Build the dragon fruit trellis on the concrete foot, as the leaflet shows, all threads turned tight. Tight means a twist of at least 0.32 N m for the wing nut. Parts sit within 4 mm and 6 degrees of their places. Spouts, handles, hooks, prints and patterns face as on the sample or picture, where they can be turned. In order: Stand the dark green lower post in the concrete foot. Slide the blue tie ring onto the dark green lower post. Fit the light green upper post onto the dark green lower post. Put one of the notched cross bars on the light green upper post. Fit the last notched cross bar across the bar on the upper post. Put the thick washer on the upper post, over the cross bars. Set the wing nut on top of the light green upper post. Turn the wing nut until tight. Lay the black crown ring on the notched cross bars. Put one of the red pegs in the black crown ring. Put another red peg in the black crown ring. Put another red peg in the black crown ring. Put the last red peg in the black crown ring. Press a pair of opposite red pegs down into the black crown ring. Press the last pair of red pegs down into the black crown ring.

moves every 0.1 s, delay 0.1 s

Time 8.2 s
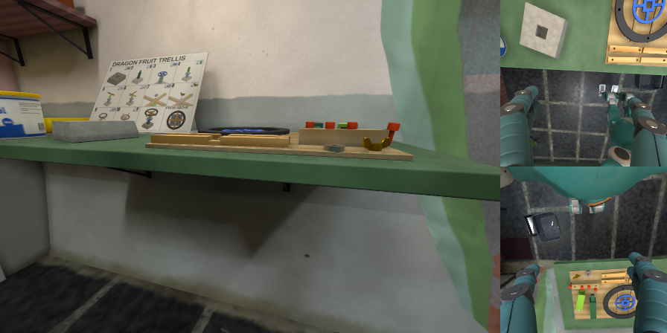C514 R523439275500600500403500526126t500425646i512574647m488574647e589416269 L421437340500600500596500474126t500575645i512426647m488426647e399411276 E515515

hold
R500498500 L500497500
R500492499e499493500 L500491499e502490497
R499484498501500500500e499485498 L500483498501500500500e502480494
R499477498e498478495 L500477498e504474493
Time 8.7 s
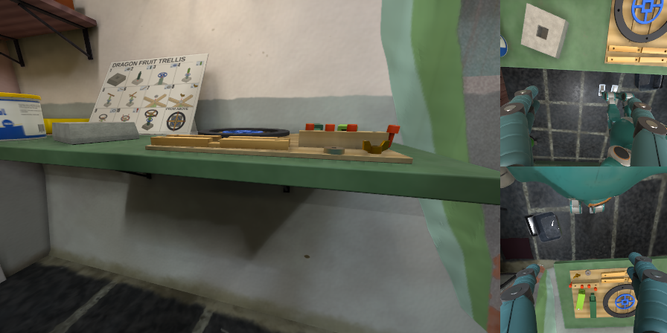C514 R523439275500600501403500526126t500425646i512574647m488574647e588417269 L421436339500600500596500474126t500575645i512426647m488426647e400412276 E515515

R500473498e498475493 L499473498e508473495
R500474499e498475492 L500473499e507473495
R500478500501500500500e499477494 L500477500501500500500e504474495
R500478500e499477493 L500477500e504473494
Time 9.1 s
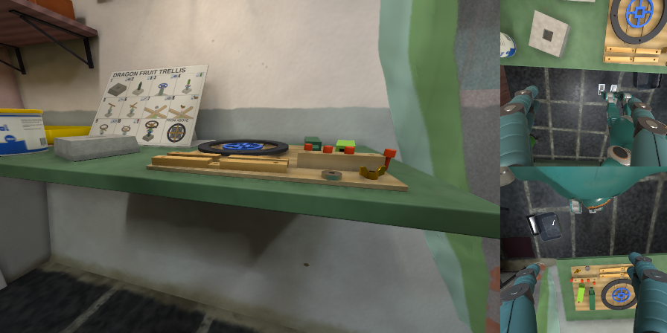C514 R523437273500600501403500526126t500425646i512574647m488574647e587417265 L421434337500600501597500474126t500575645i512426647m488426647e402410272 E515515

R500479499e499478493 L500478499e505473494
R500479499e498478493 L500478499e506473494
R500479499e498478492 L500479499e505474495
R500478500e498477490 L500479500e503477497
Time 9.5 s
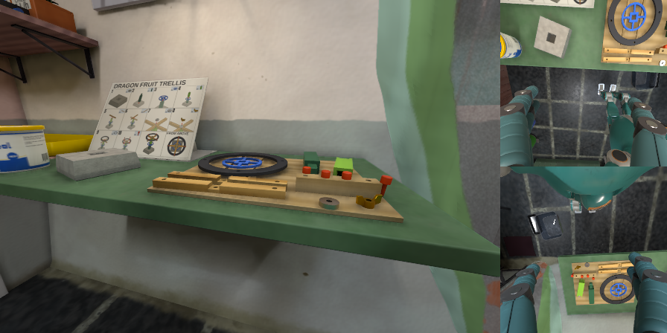C514 R522439271500600502403500526126t500425646i512574647m488574647e586419261 L420436335500600501596501474126t500575645i512426647m488426647e404410268 E515515

R500480500e498479489 L500482501e501483502
R498480496502500499500e497477485 L501488503e501489505
R498483493503500499500e497478484 L501497505499500500500e501496507
L501504505498500500500e501503509
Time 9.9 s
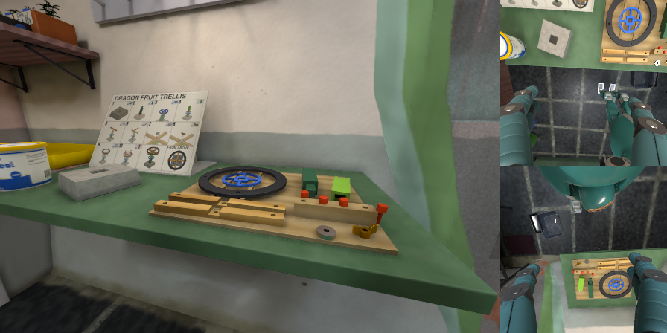C514 R521442268501600504403500526126t500425646i512574647m488574647e585421254 L420441334500600501596500474126t500575645i512426647m488426647e405414267 E515515

R500499499 Le500503505
hold
hold
hold
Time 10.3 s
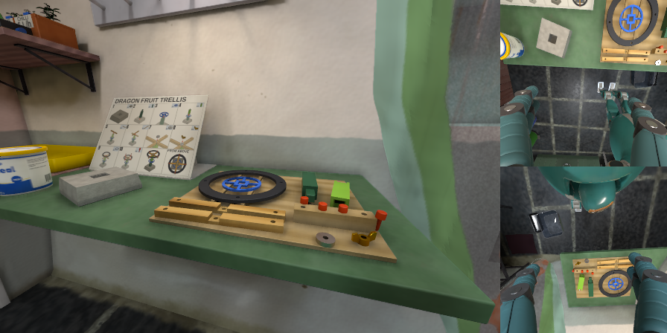C514 R521444268501600504403500526126t500425646i512574647m488574647e585420251 L420445336500600499596500474126t500575645i512426647m488426647e405417269 E515515

hold
B501502501
B502504501
B502507502
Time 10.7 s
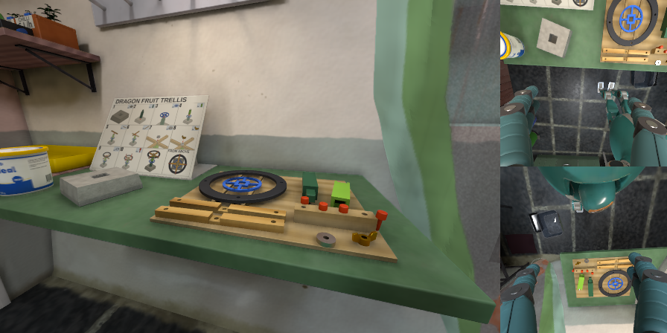C514 R521444267501600505403500526126t500425646i512574647m488574647e585420251 L420445335500600499597500474126t500575645i512426647m488426647e405417269 E515515

B503510503
B505512505
B506514505
B506517506
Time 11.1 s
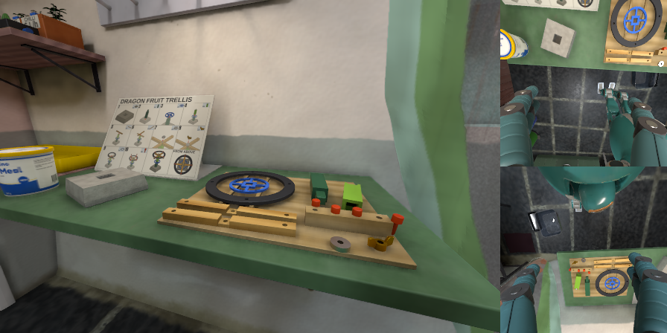C514 R521443267501600505403500526126t500425646i512574647m488574647e586420251 L420445335500600500597500474126t500575645i512426647m488426647e406417269 E515515

B507520507
B508522508
B509523508
B510525509
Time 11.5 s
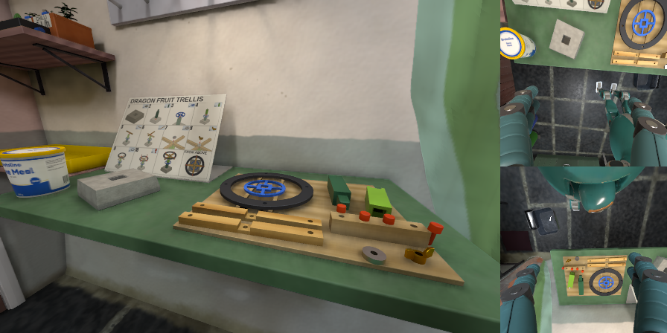C514 R521443267501600505403500526126t500425646i512574647m488574647e586420250 L420445335500600500597500474126t500575645i512426647m488426647e407417269 E515515

B510527509
B511530510
B512532511
B512533512
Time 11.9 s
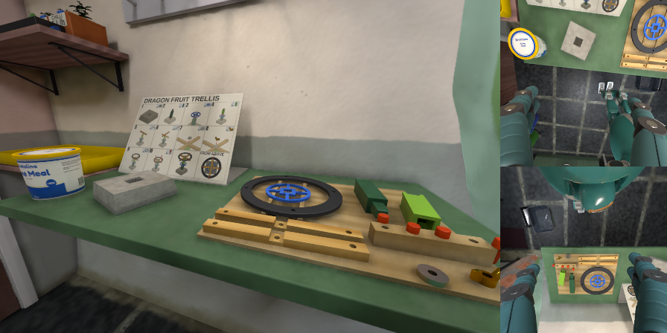C514 R521443267501600505403500526126t500425646i512574647m488574647e587420250 L420444335500600500597500474126t500575645i512426647m488426647e407417269 E515515

B512534512
B513535512
B514536513
B514537513
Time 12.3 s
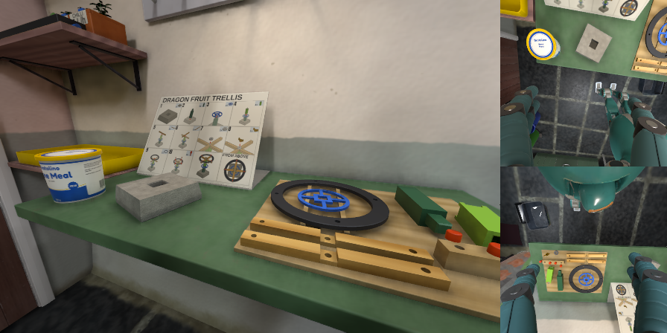C514 R521443267501600505403500526126t500425646i512574647m488574647e587420250 L420444335500600500597500474126t500575645i512426647m488426647e407417268 E515515

B514538513
B514539513
B514539514
B514539514
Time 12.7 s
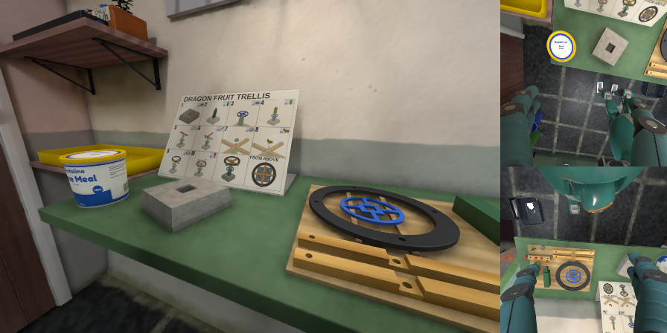C514 R521443267501600505403500526126t500425646i512574647m488574647e587420249 L420445335500600500597500474126t500575645i512426647m488426647e407417268 E515515

B515539514
B515540514
B514539514
B514539513
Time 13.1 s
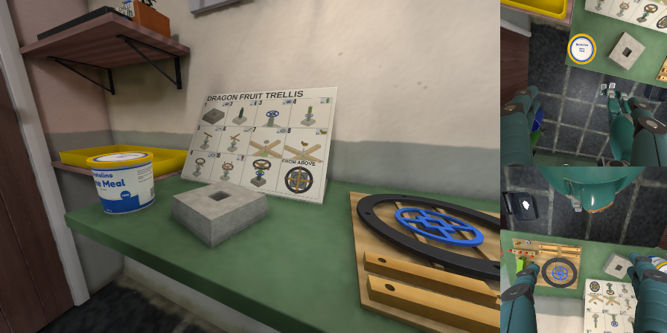C514 R521443267501600505403500526126t500425646i512574647m488574647e587420249 L420445335500600500597500474126t500575645i512426647m488426647e407417268 E515515

B514538513
B514537513
B514536513
B513535512
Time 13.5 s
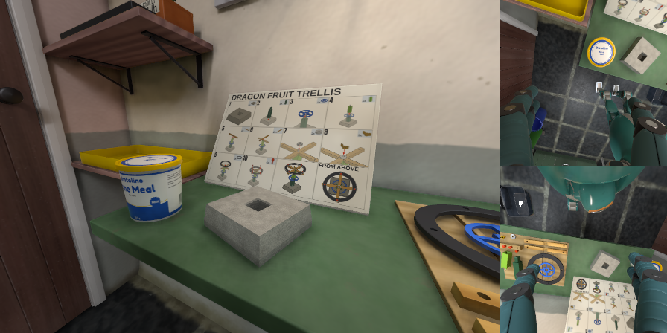C514 R521443267501600505403500526126t500425646i512574647m488574647e587420249 L420445335500600500597500474126t500575645i512426647m488426647e407417268 E515515

B512534512
B512533511
B512531511
B511529510
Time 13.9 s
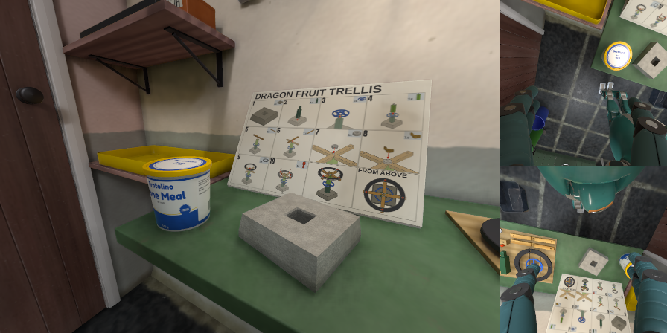C514 R521443267501600505403500526126t500425646i512574647m488574647e587420250 L420444335500600500597500474126t500575645i512426647m488426647e407417268 E515515

B510527510
B509526509
B509524508
B508521507
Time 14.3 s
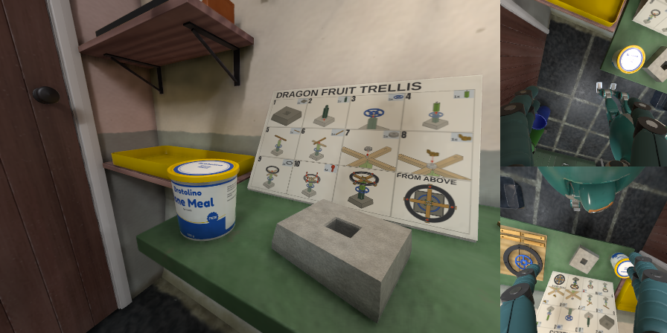C514 R521443267501600505403500526126t500425646i512574647m488574647e586420250 L420445335500600500597500474126t500575645i512426647m488426647e407417269 E515515

B507519507
B506517506
B506514505
B505511504
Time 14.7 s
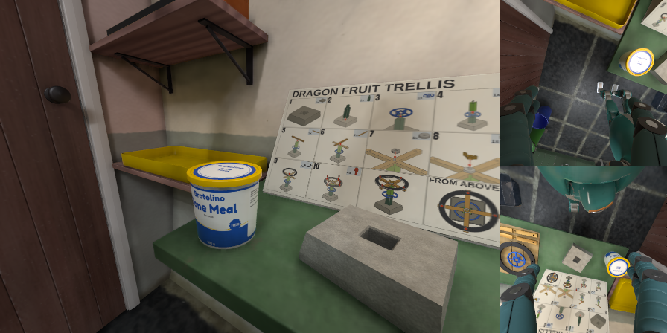C514 R521443267501600505403500526126t500425646i512574647m488574647e586420250 L420445335500600500597500474126t500575645i512426647m488426647e406417269 E515515

B503509503
B502507502
B502504502
hold
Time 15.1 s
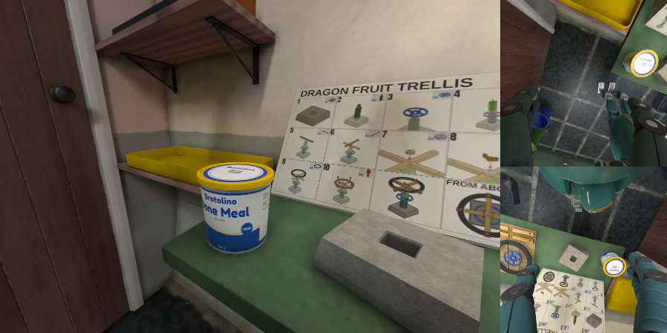C514 R521443267501600505403500526126t500425646i512574647m488574647e585420251 L420445335500600500597500474126t500575645i512426647m488426647e406417269 E515515

hold
hold
hold
hold
